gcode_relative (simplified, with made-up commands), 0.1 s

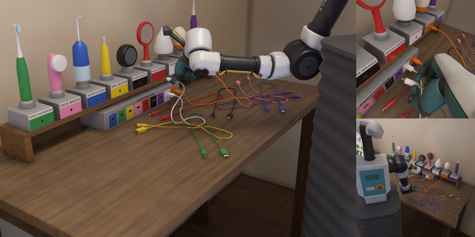R 459 -453 105, 44 -26 -86, -51 -86 0, 0, tips 18 35 106, 19 55 108, 6 45 62, -10 43 55, -22 42 51. Base. Camera 746 880 533, -20 -90 -38, -97 23 -1

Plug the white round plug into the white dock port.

G91 G1 X0.0 Y0.0 Z0.0 A0.0 B0.0 C0.0 S0.0
M100 (base) -3.6 -10.4 -2.4
